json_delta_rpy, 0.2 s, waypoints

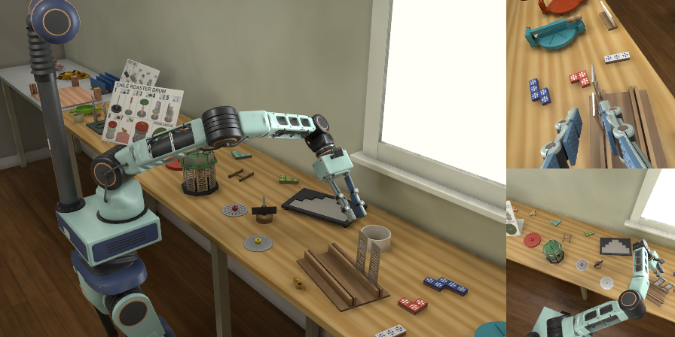R 552 -449 1063, -6 -70 -71, -100 8 1, 28. Base. Camera -462 -1333 1809, 54 73 -42, 80 -60 -2

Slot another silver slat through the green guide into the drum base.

{"arm": {"position": {"x": -8.3, "y": -36.2, "z": -10.0}, "rotation": {"roll": -0.3, "pitch": -0.4, "yaw": -7.5}}, "base": {"forward": 0.0, "left": 0.1, "turn_left": 0.0}}
